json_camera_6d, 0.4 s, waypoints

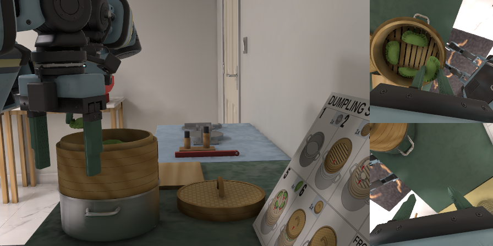R -162 55 571, 2 99 16, 89 5 -45, 81. L -210 -9 831, -10 98 15, -99 -9 -10, 30. Base. Camera 335, -2 -99 -15
{"right": {"position": [-0.162, 0.055, 0.571], "rotation": [0.455, -0.158, 0.876, 0.890, 0.054, -0.452], "gripper": 0.081}, "left": {"position": [-0.210, -0.009, 0.831], "rotation": [0.082, 0.160, -0.984, -0.992, -0.087, -0.096], "gripper": 0.030}, "base": [0.000, 0.000, 0.000]}

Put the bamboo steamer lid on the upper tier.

{"right": {"position": [-0.162, 0.055, 0.571], "rotation": [0.456, -0.156, 0.876, 0.890, 0.053, -0.453], "gripper": 0.081}, "left": {"position": [-0.210, 0.047, 0.836], "rotation": [0.053, 0.157, -0.986, -0.994, -0.087, -0.067], "gripper": 0.030}, "base": [0.000, 0.000, 0.000]}
